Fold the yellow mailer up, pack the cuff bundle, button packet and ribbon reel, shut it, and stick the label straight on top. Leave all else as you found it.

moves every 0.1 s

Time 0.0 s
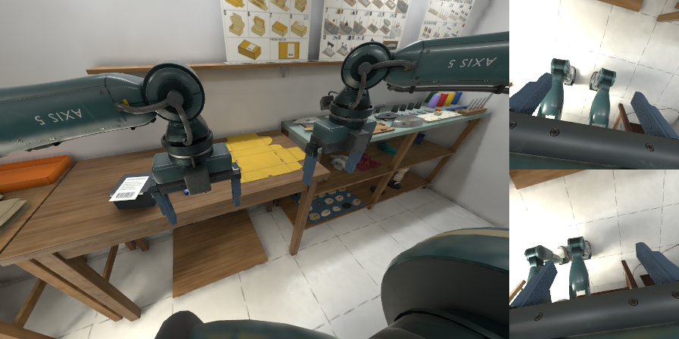C537 R542562326499600500593501536110e607504289 L475568303499600500593501536110e407522275 E479536

hold
R500497500 L500497500
R500490500e500491500 L500490500e500491500
R500484500e500483500 L500484500e500483500
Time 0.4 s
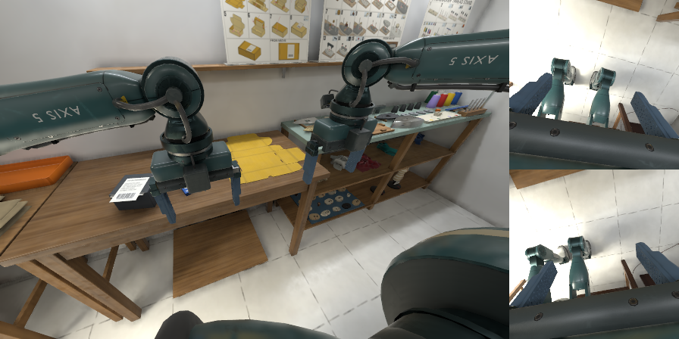C537 R542562326499600500593501536110e607505288 L475567303499600500593501536110e407523275 E479536

R500483500e500481501 L500483500e500481500
R500488500e500487501 L500489500e500487500
L500495500
hold
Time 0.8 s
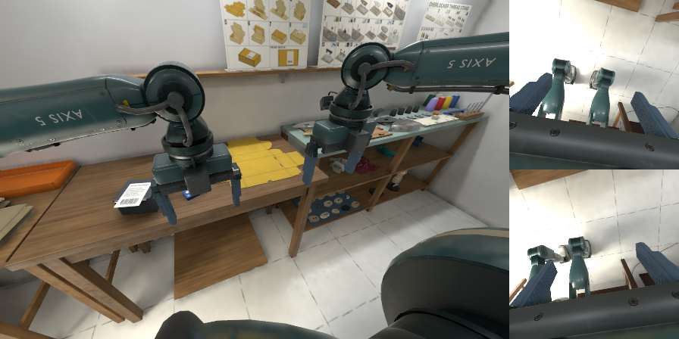C537 R542563326499600500593501536110e607504289 L475568303499600500593501536110e407522275 E479536

hold
hold
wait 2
B503497500
B508493500
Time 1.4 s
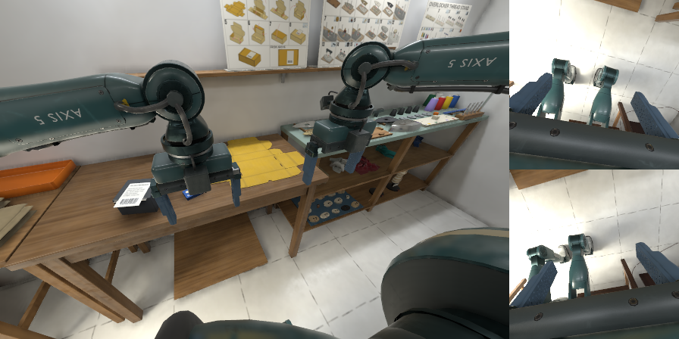C537 R542562326499600500593501536110e607505289 L475568303499600500593501536110e407522275 E479536

B513488500
B516484500
B520480500
B524476500
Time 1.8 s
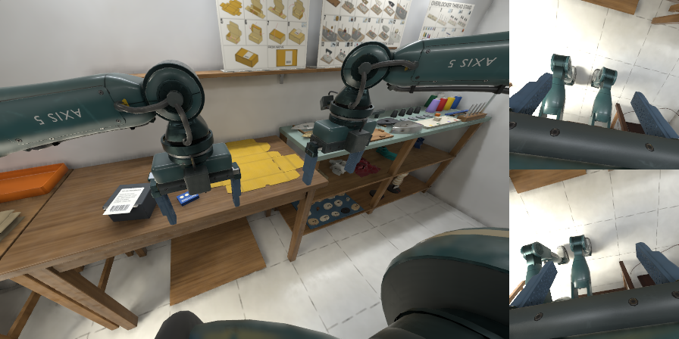C537 R542562326499600500593501536110e607505289 L475568303499600500593501536110e407522275 E479536

B528472500
B531470500
B534468500
B536465500
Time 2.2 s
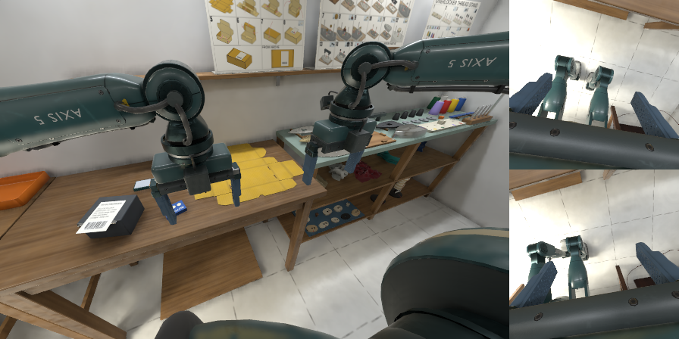C537 R542562326499600500593501536110e607505289 L475568303499600500593501536110e407522275 E479536

B538463500
B539462500
B539462500
B540461500
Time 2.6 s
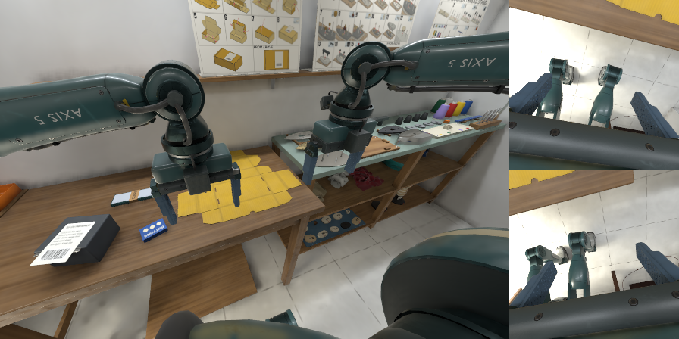C537 R542562326499600500593501536110e607505289 L475568303499600500593501536110e407522275 E479536

B540461499
B539462499
B538463500
B536465500
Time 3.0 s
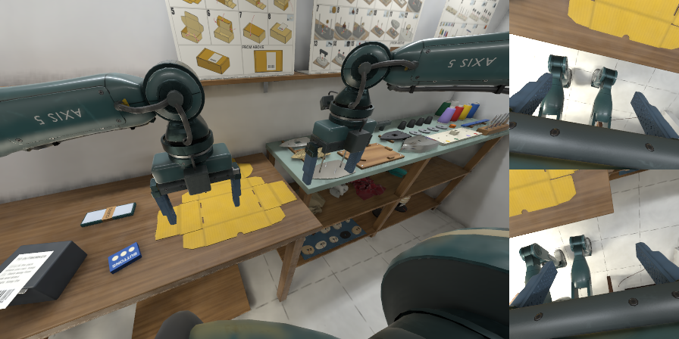C537 R542562326499600500593501536110e607504289 L475568303499600500593501536110e407522275 E479536

B534467500
B531470500
B528473500
B525476500
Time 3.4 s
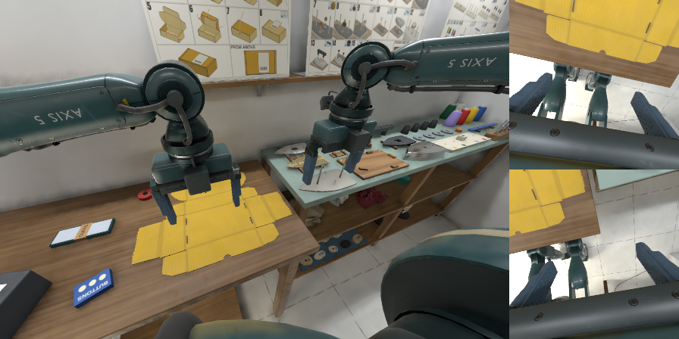C537 R542562326499600500593501536110e607504288 L475568303499600500593501536110e407522275 E479536

B521479500
B517483500
B512488500
B508493500
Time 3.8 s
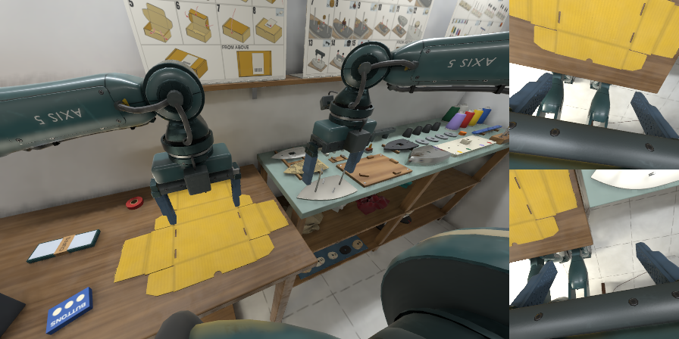C537 R542562326499600500593501536110e607504288 L475568303499600500593501536110e407522274 E479536

B504497500
hold
hold
hold
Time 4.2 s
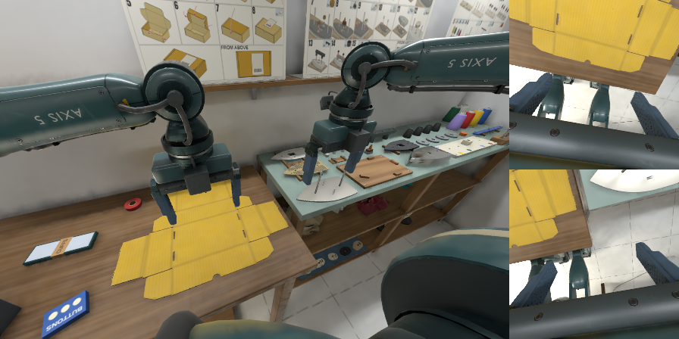C537 R542562326499600500593501536110e607505289 L475568303499600500593501536110e407522275 E479536

hold
E501500
E514503
E541508
E572515
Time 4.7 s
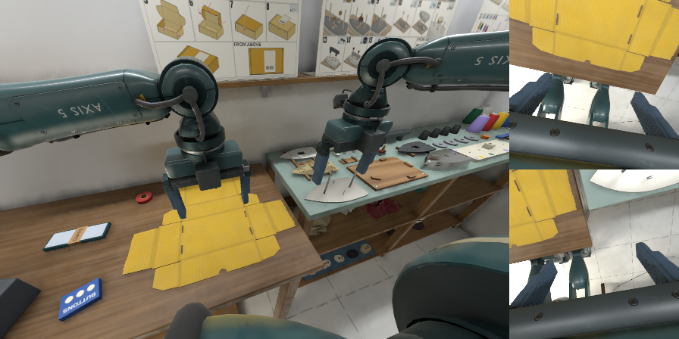C538 R551562322499600500596501527110e612504279 L482567305499600500596501528110e411522283 E484537

E594519
E596520
E575516
hold
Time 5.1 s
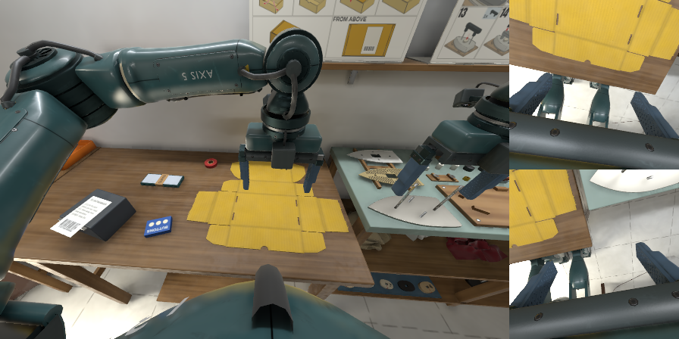C543 R582560298499600500600501490110e624502235 L512566307499600500600501491110e438520312 E506542

hold
hold
hold
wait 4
R501500500
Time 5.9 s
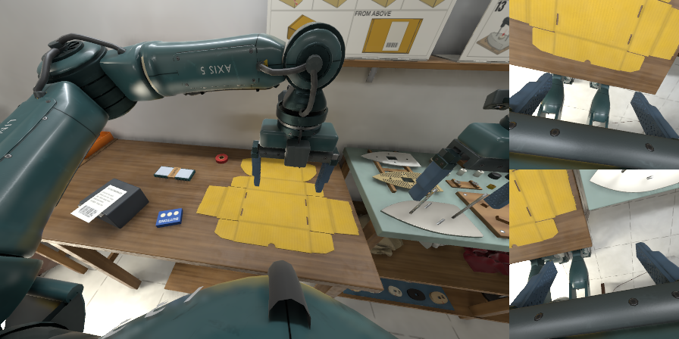C543 R585560295499600500599501486110e624502230 L515565307499600501599501487110e441520314 E508542

R503500499500502500500
R505500499501503501500
R507500498502504501500e503504491
R509500497502505501500e503504489
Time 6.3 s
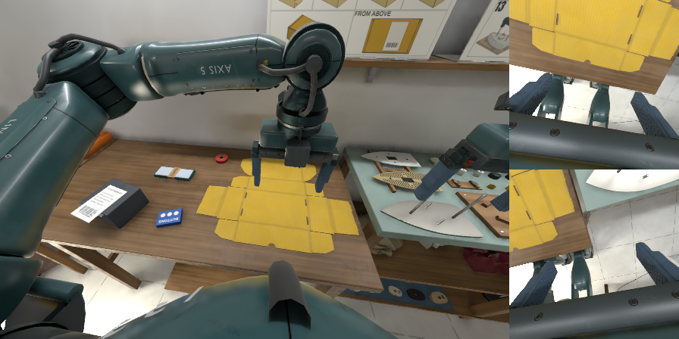C543 R587560294498600502598502482110e625504228 L515565307499600501599501487110e441520314 E508542

R511500497502506502500e503506487
R512501496502506502500e505510486
R513502496502507503500e505511485
R512503495502507503500e506513485
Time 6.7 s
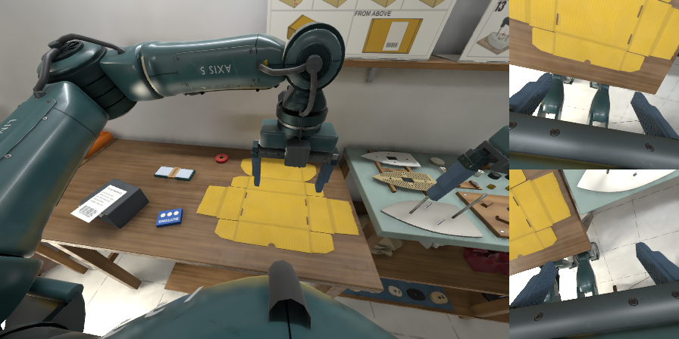C543 R593560292494600506596507472110e627507222 L515565307499600501599501487110e441520314 E508542

R512505495502508504500e506516485
R511506496503508505500e506518485
R509507497503508505500e507521486
R506509497502507506500e507523489
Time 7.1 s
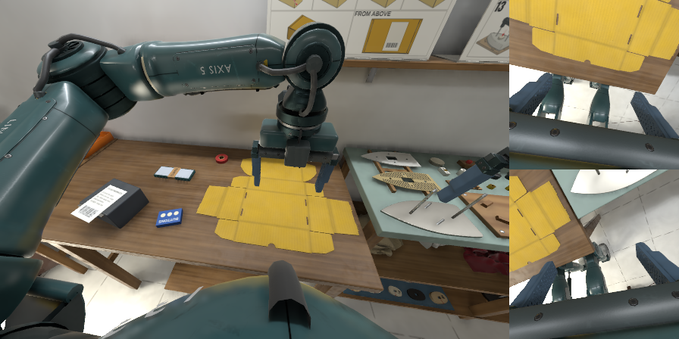C543 R597563291488599511591515462110e630515216 L515565307499600501599501487110e441520314 E508542

R504511498502506506500
R501511500502505507500e506526494
R497512502502504507500e506528498
R493512504502503507500e505527502
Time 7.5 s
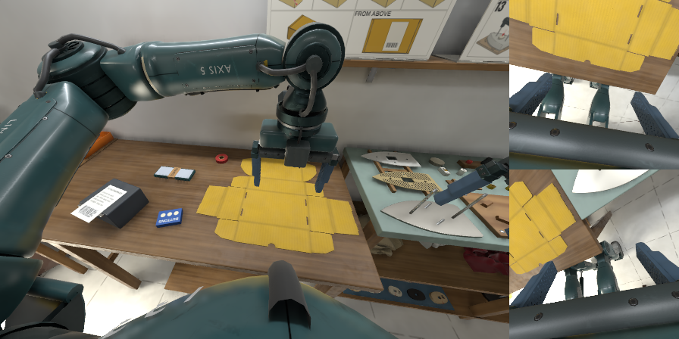C543 R596568291478597514586526457110e633527213 L515565307499600500599501487110e441520314 E508542

R489512506501501507500e506529506
R486512508501500506500e506528510
R483511510501499506500e505524515
R479509511501497505500e503523519
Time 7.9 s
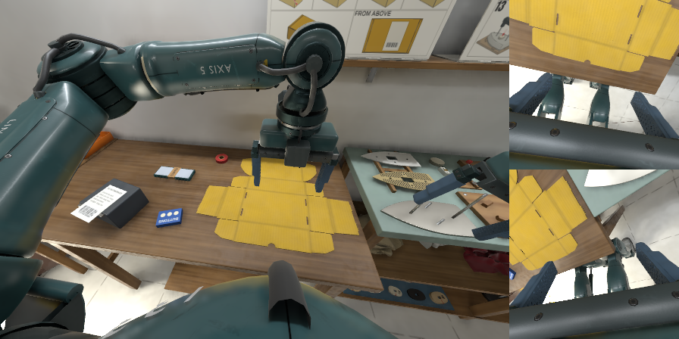C543 R590573295469594516584534457110e634538217 L515565307499600501599501487110e441520314 E508542

R477507512501496504500e502520523 Le500501500
R476506512501495502500e502516525
R475504512501494500500e500510528
R474503511501493499500e499505529
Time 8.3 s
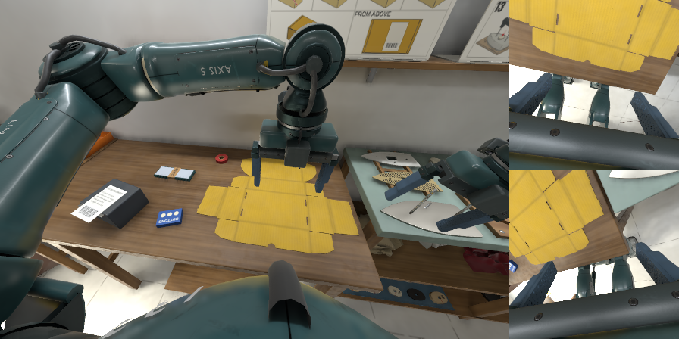C543 R580576300466593514586536465110e635545228 L515566307499600501599501487110e442520314 E508542

R474501511501493498500e499501528
R476501510501493497500e497498529
R478500509501493495500e496494529
R481499508502494494500e495490527
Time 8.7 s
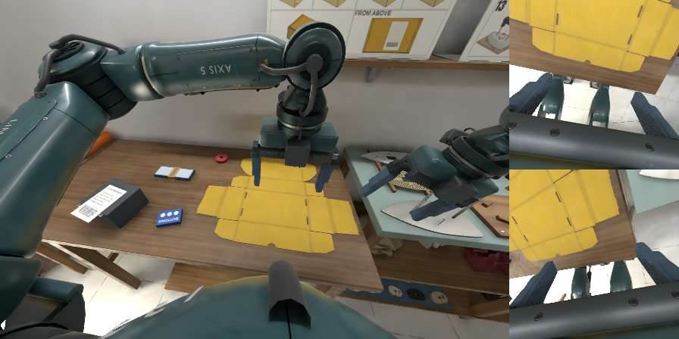C543 R570576304471595512591531474110e633544241 L515565307499600501599501487110e442520314 E508542

R483498507502494493500e495487525
R486498506502495492500e493485523 Le500498500
R489498506502496492500e492483521
R491498505502496491500e493482518
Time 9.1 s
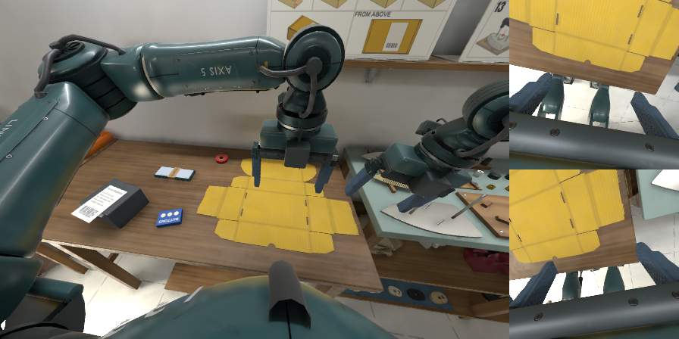C543 R564575306481597513596521482110e630538250 L515566307499600501599501487110e442520314 E508542

R494498505502496491500e492480516
R496498504502497492500e493482512
R498497504502498492500e493484511
R499497503501499493500e493483509
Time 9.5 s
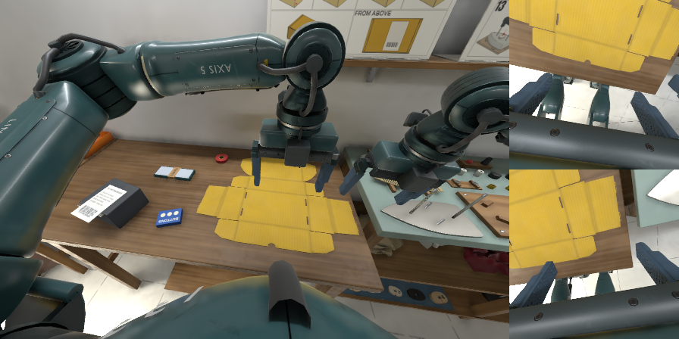C543 R562574308494599515599509486110e627530256 L515565307499600501599501487110e441520314 E508542

R499498502501499494500
R500498502502499495500e495487504
R501498502501499495500
R501498501501500496500
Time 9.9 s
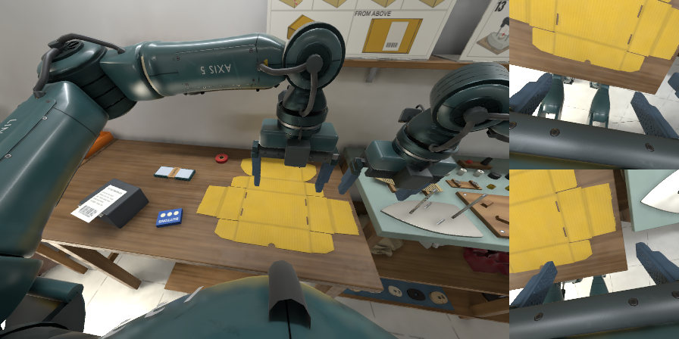C543 R563573309501599517599501487110e625525259 L515565307499600501599501487110e442520314 E508542

R501499501
hold
hold
hold
R488510510501499499480e491497515 L490512499500512500460
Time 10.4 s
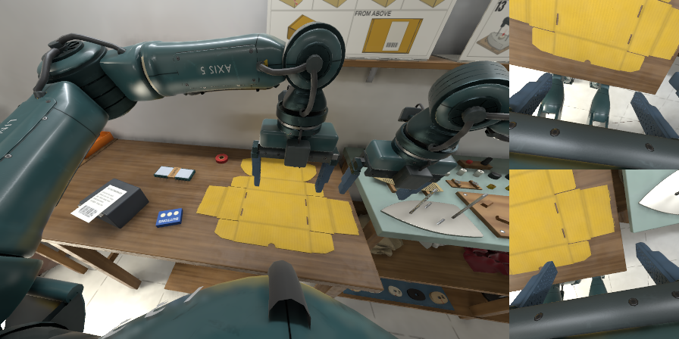C543 R563573309502599517599500487110e625524259 L515565307499600501599501487110e442520314 E508542

R476520520502499499500e483498529 L480524497500524500460
R469525525502500500500e479501534 L474529498500529500460
R471524525503500500500e478503532 L475528498500529500460
R471524524503500500500 L476528496500530500460
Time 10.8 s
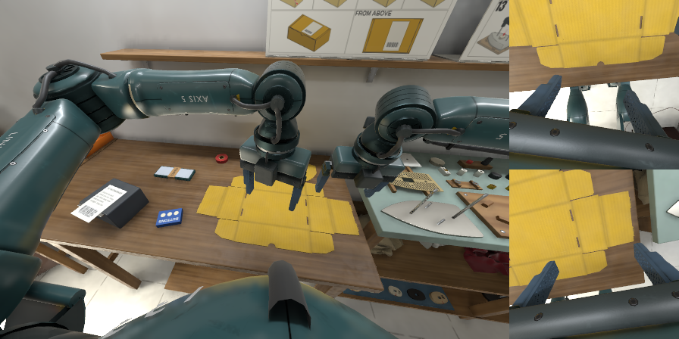C543 R552582319503598520599500487101e616524272 L506576305499600501587501451083e432528315 E508542

R471523525503500500500 L475529496500530500460
R471524525503500500500 L474529497500530500460
R471524525503500500500 L475529497500529500460
R471525524503500500500 L477533497500529500460
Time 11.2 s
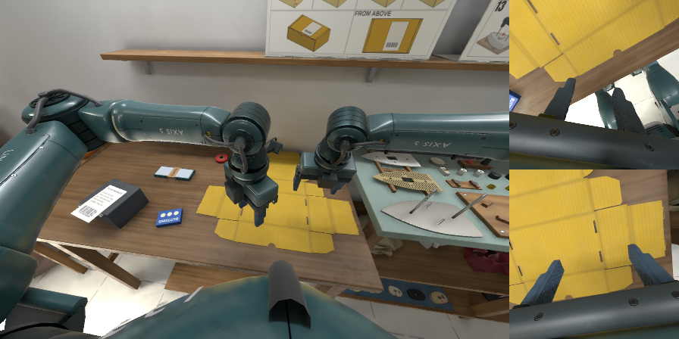C543 R539592329504597524599499487090e605528285 L495589304500600501558501418047e421537314 E508542

R472525523503500500500 L480536497500528500460
R477527520 L487535497500523500463
R482527515502499500500 L495532497500515500500
R489527509 L504531497500508500500
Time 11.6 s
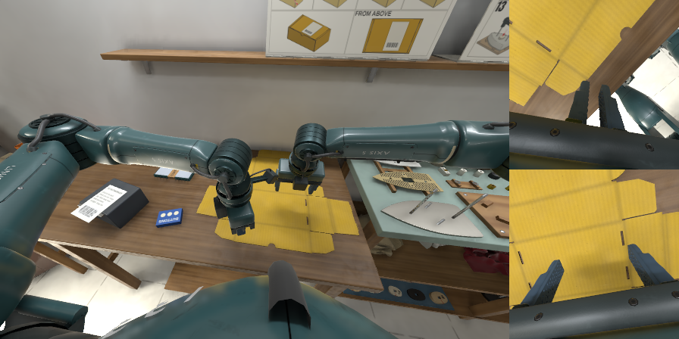C543 R529603337504596526599499488090e594534293 L489603303500600500528500404011e415545312 E508542

R494527505501500501500 L509530498
R498527502e495510503 L511529498
R499526501e497510503 L510527498500500500500e511511503
R499515500 L506517499
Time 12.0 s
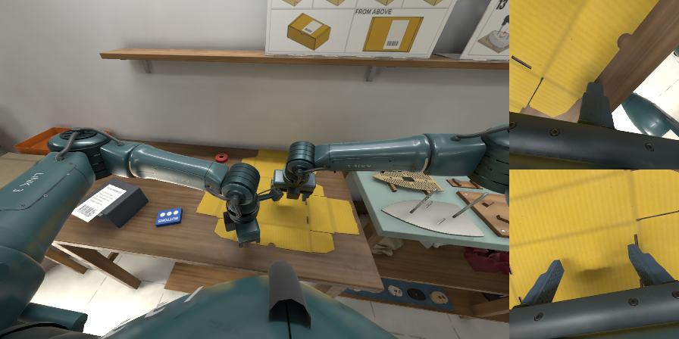C543 R528614339504596527599500488090e591539295 L493615302500600500525500403000e420551313 E508542

R500505499
hold
R500500500
hold
hold
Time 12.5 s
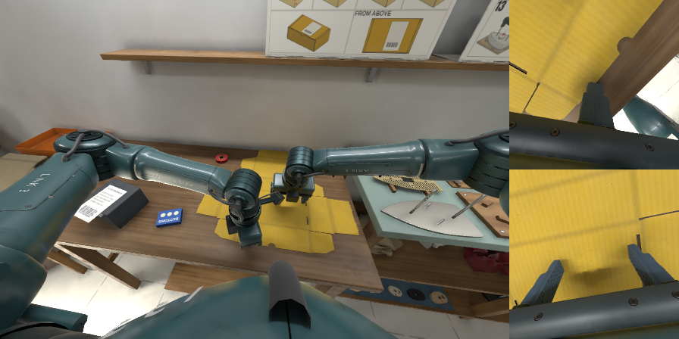C543 R528616339504596527599500488090e591540295 L494617302500600500525500403000e421552313 E508542

R500502499
R500505498
R500507498
R500507499
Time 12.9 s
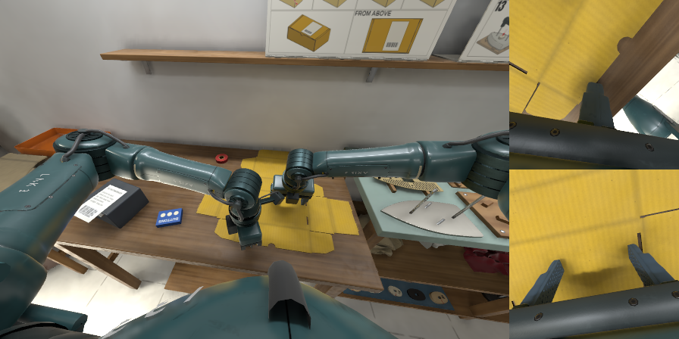C543 R528618338503596527599500488090e591541295 L494617302500600500525500403000e421552313 E508542

R500506500
R500507501
R500510500
R500513500
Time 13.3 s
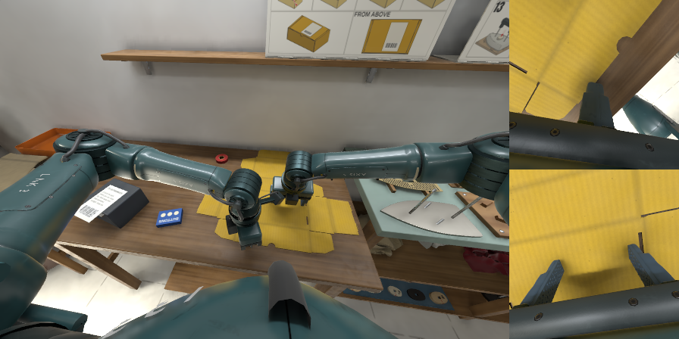C543 R528619339504596528599499488090e591542295 L494617302500600500525500403000e421552313 E508542

R500515500
R500516500
R500517500
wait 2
R500518500 L501501501
L501502501
